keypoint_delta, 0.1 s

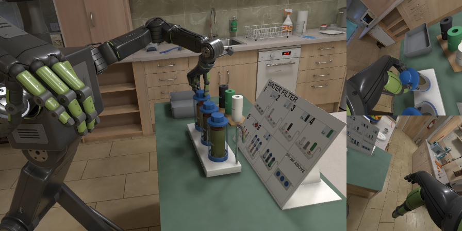R -178 133 308, 0 100 0, 98 0 -19, 96, tips 15 -12 123, 21 106 124, 4 106 125, -13 107 122, -28 104 102. L 90 377 1033, 1 100 -1, 50 -1 -87, 39, tips 15 -19 125, 24 -72 125, 6 -73 125, -10 -43 56, -22 -42 51. Base. Camera 595, -4 42 91, 100 9 0

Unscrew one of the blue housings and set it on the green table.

R500500501500499500500499500 L500498501494501515504501485t501471492i498515497m500513496r500500500l500500500 B500500500
